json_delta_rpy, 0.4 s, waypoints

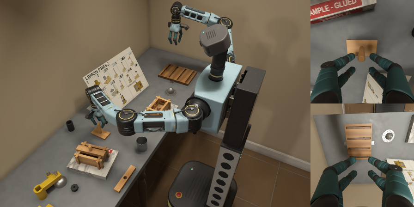R 463 -429 285, 0 0 -100, 2 100 0, 26, tips 18 -21 131, 19 21 130, -19 21 131, -19 -20 131. L 591 264 78, 0 0 -100, 100 -1 0, 32, tips 19 24 131, 19 -24 131, -19 -24 131, -19 24 131. Base. Camera -170 977 1113, 37 -65 -67, -88 -48 -1

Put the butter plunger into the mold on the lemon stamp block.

{"right": {"position": {"x": 0.4, "y": -1.0, "z": -0.9}, "thumb": {"thumb_x": 0.0, "thumb_y": 0.8, "thumb_z": 0.1}, "index": {"index_x": 0.0, "index_y": -0.1, "index_z": -0.1}, "middle": {"middle_x": 0.0, "middle_y": 0.9, "middle_z": -0.4}, "ring": {"ring_x": 0.0, "ring_y": -0.7, "ring_z": -0.1}}, "left": {"position": {"x": 0.2, "y": 0.2, "z": -2.4}, "rotation": {"roll": -0.1, "pitch": -0.1, "yaw": 0.5}, "grip": 0.23, "thumb": {"thumb_x": 0.0, "thumb_y": -5.0, "thumb_z": 0.0}, "index": {"index_x": 0.0, "index_y": 4.0, "index_z": 0.0}, "middle": {"middle_x": 0.0, "middle_y": 5.0, "middle_z": 0.0}, "ring": {"ring_x": 0.0, "ring_y": -4.0, "ring_z": 0.0}}, "base": {"forward": 0.3, "left": -0.2, "turn_left": 0.0}}
